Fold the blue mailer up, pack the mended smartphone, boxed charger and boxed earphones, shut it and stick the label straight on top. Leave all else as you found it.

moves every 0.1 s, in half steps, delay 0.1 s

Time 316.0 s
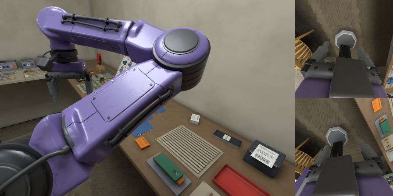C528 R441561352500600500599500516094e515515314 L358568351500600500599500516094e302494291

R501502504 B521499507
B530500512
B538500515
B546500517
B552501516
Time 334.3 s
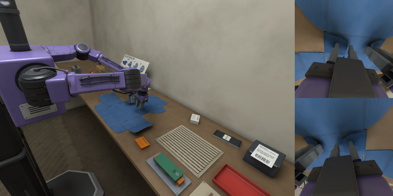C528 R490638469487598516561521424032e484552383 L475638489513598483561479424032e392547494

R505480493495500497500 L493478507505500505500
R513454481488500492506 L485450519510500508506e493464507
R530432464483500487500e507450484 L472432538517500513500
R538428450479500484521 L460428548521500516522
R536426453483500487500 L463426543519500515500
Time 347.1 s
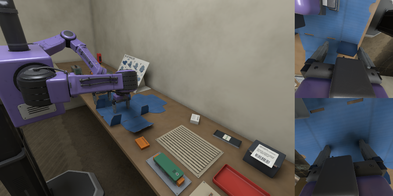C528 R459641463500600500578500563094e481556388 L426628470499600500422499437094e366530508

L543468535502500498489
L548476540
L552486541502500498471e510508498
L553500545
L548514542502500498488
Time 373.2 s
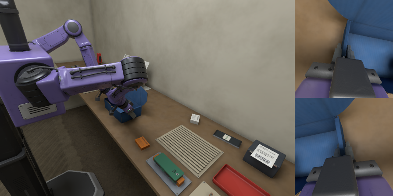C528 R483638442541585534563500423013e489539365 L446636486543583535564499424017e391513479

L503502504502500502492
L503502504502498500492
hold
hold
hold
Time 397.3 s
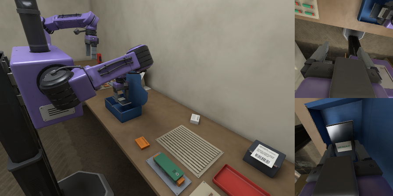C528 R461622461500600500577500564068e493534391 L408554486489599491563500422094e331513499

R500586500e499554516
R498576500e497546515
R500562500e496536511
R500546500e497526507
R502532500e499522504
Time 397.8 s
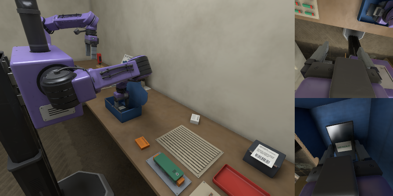C528 R461637461500600500577500564068e493542394 L408554486489599491563500422094e331513499

R500518498e498510502
Re500504500
hold
hold
hold
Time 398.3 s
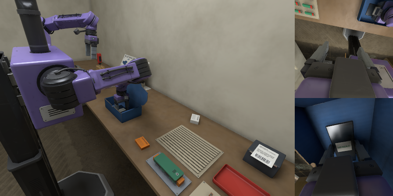C528 R461641461500600500577500564068e493545395 L408554486489599491563500422094e331513499

hold
hold
hold
hold
R500500500500500500514
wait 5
R500498500
R500494500
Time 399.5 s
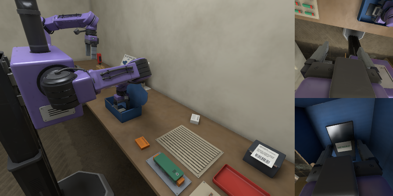C528 R461641461500600500577500564082e493545395 L408554486489599491563500422094e331513499

R500474500
R500450500
R498418498e507450482
R495396495e506440479
R493378493e505430473
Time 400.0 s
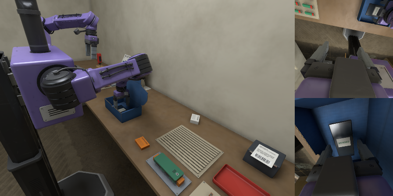C528 R461631461500600500577500564082e493540394 L408554486489599491563500422094e331513499

R498378488500502500503e505430469
R520410464500510500500e517442450
R547450435498520500500e534460427
R567482411498528500500e544474407
R574492401498532500503
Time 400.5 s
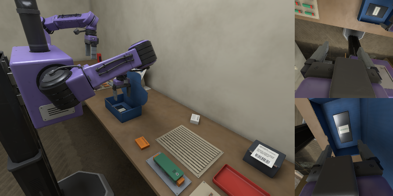C528 R464612454500600500581499558085e496527384 L407554486489599491563500422094e331513499

R575494399500532500500
R574494401500532500500e531484389
R574494401498532500500e526492386
R574494401498532500504e520498385
R576494401498532500500e512502384
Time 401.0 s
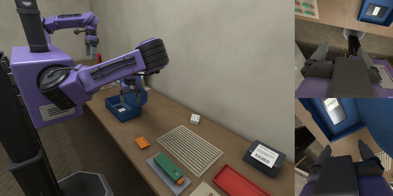C528 R482610431500600501593500536092e505523356 L407554486489599491563500422094e331513499

R576494401498532500500e505506381
R576494403498532500500e497512385
R577494411498532500500e493516392
R585494432498532500500e491518418
R594494459498532498500e493512452
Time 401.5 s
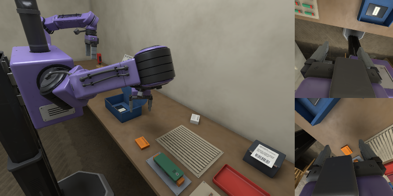C528 R498608411500600501599500513092e505526332 L408554485489599491563500422094e331513499

R604494491498532498500e500506490
R604492516498528498500e506500519
R577496519500520500500
R539498513
R511500502
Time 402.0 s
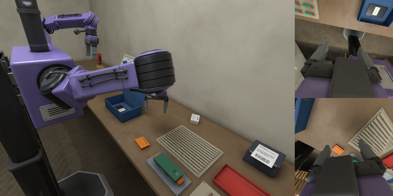C528 R516607412499600500600501495092e505527332 L408554486489599491563500422094e331513499

hold
hold
hold
hold
B503500500
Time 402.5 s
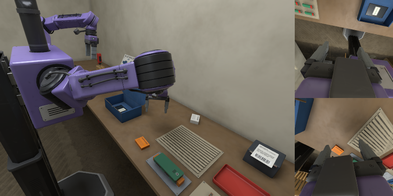C528 R517607412500600501600500494092e505527332 L408554486489599491563500422094e331512499

B513500500
B528500500
R505502503498500500500 B543500501
B555500502
R507506507 B563500503
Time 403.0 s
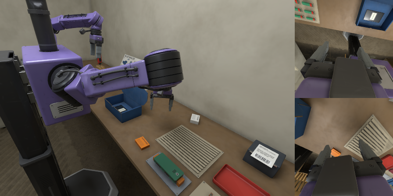C528 R528606420500600500600500494092e517526341 L419554494489599491562500422094e343513508

B566500502
B564500502
B558500501
B549500501
B537500501
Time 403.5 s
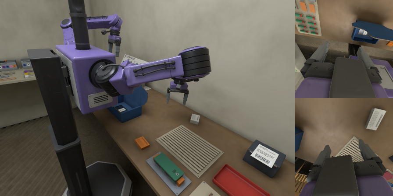C528 R550607439500600500600500495092e537526358 L441554513489599491563500422094e362512524

B522500501
hold
hold
hold
hold
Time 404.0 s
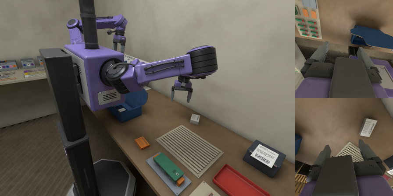C528 R555607444500600500600500495092e545526365 L446554517489599491563500422094e370512530

hold
hold
hold
hold
R538504499500510500500
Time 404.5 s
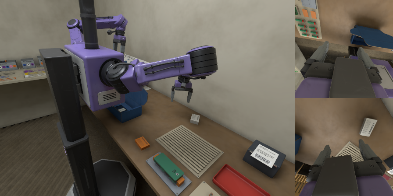C528 R556607444500600500600500495092e545526365 L447554517489599491563500422094e370512530

R579512500500522500500
R614518500500530500500
R620518499500532500500
R620516499500532500500e513524536
R611514498502530498500
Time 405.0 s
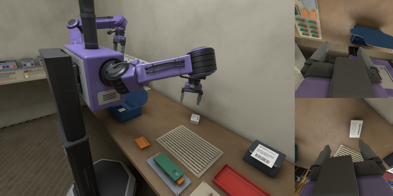C528 R574610444499600500598501478092e546528368 L447554517489599491563500422094e370513530

R579510500502520498500
R542506498502510498500
hold
hold
R498498500
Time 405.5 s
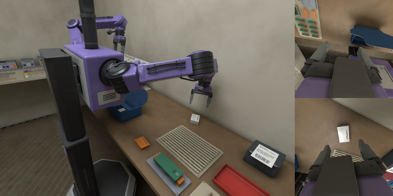C528 R587611444500600500594500467092e547531374 L447554517489599491563500422094e370512530

hold
hold
R500526502500508500489
R500552502500514500486
R500576502500514500500
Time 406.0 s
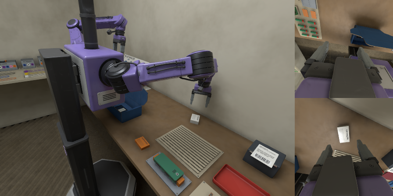C528 R586613444500600500594500465078e547531374 L447554517489599491563500422094e370512530

R500584502500508500500
R500586502500504500500
R500580500e507540519
R500556500
hold
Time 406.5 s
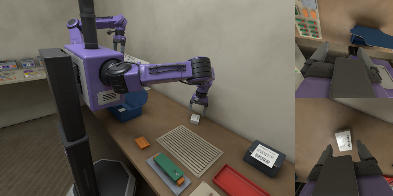C528 R586632444500600500592500460078e549539379 L447554517489599491563500422094e370513530

hold
hold
hold
hold
R499512496
R497522494500500500496
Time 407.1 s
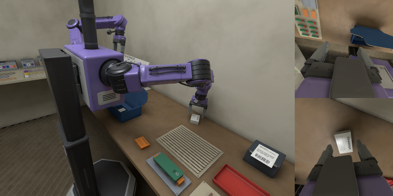C528 R586633444500600500592500460078e549540379 L447554517489599491563500422094e370513530

R497532492
R497532496500500500496
R500532500
R500530500500500500497
R500522500
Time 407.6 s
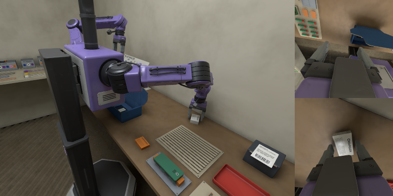C528 R586638443500600500592500460071e550542380 L447554517489599491563500422094e370513530

hold
hold
R500500498500500500496
hold
R500500500500500500496
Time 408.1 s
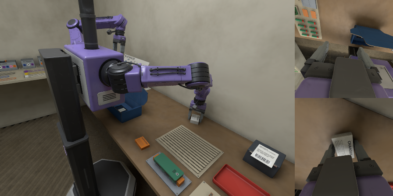C528 R586641444500600500592500460064e550544381 L447554517489599491563500422094e370513530

hold
R500500500500500500496
hold
R500500500500500500496
hold
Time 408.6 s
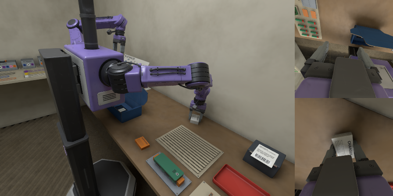C528 R586641443500600500592500460056e550544381 L447554517489599491563500422094e370513530

R500498500500500500496
hold
hold
R500500500
R500500500500500500506
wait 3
R500478500
R500452500
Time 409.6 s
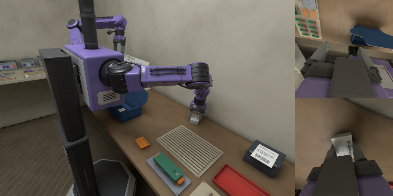C528 R586641444500600500592500460051e550544381 L447554517489599491563500422094e370513530

R500416500e495462472
R498392500e495458470
R500376500
R494378499500498500500
R462406501500490500500
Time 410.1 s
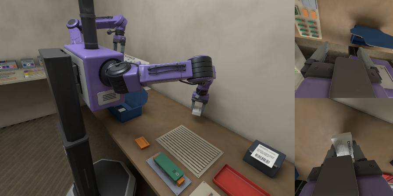C528 R586622443500600500592500460051e549536376 L447554517489599491563500422094e370512530

R425438503498480500500
R397464504498472500500e490476465
R389472504498470500500e490482467
R385474505500470502500
R393474505500472502500
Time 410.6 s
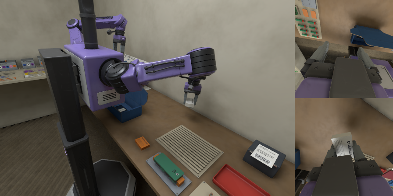C528 R569609444501600500597499475051e546528369 L447554517489599491563500422094e370512530

R423482504500480502500
R460490501
R488498500
hold
hold
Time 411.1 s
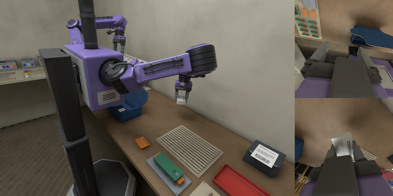C528 R557606445500600500599500486051e544525366 L446554517489599491563500422094e370513530

B499500500
B493500500
B480500500
B465500500
B452500500
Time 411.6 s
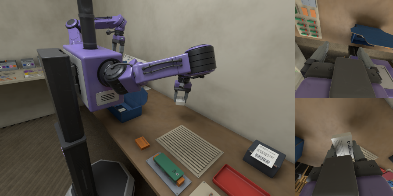C528 R554607443500600500599500486051e542525364 L444555515488599491563500422094e368513528

B442500500
B435500499
B433500499
B434500499
B440500500
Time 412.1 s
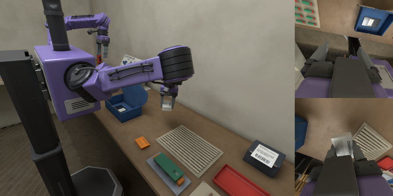C528 R528607421500600500599500486051e515525342 L417554493489599491563500422094e341513507

B448500500
B460500500
B474500500
hold
hold
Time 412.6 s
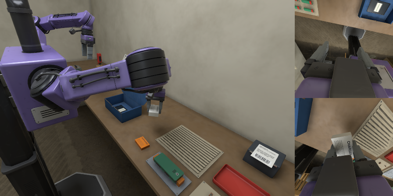C528 R513606409501600501599499486051e502525331 L403554482489599491563500422094e328513496

hold
hold
hold
hold
hold
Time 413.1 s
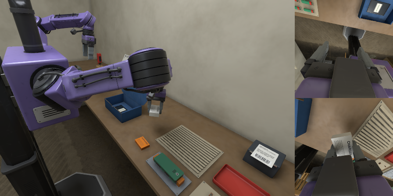C528 R514607410500600500599500486051e502525331 L404554482489599491563500422094e327513496

hold
R494502501500498500500
R458504493500488500500
R417508491500478500500
R394510509500468500500
